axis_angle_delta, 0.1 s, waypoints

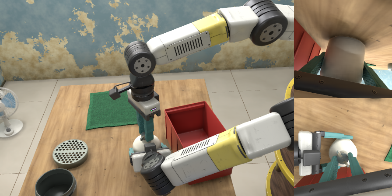R 765 83 126, 0 0 -100, 51 -86 0, 29. L 768 71 45, 15 -85 -50, 98 17 0, 89. Camera 723 835 797, 3 -81 -58, -100 0 -6

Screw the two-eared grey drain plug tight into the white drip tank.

right position: 0.0 -0.1 0.0; rotation: -0.01 0.02 -1.00 3.3; gripper: 5.8
left position: 0.0 -0.1 0.0; rotation: 0.81 0.57 0.16 0.2; gripper: 8.3
